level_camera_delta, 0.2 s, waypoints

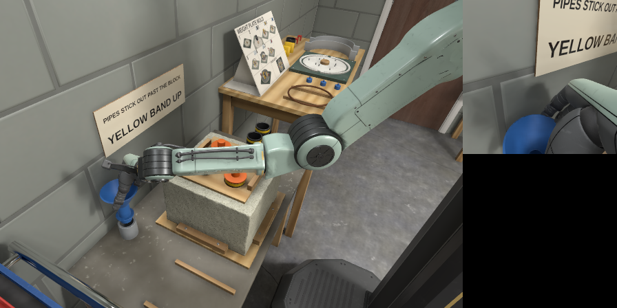R -288 611 581, -49 86 -9, -18 0 98, 66, tips 19 -1 149, 19 115 151, 8 53 79, -13 49 71. Base. Camera 800, 3 62 78, 100 -6 0

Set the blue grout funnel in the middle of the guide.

R511470501500500500485t500509501i500492501m500500498r500500498 B500500500
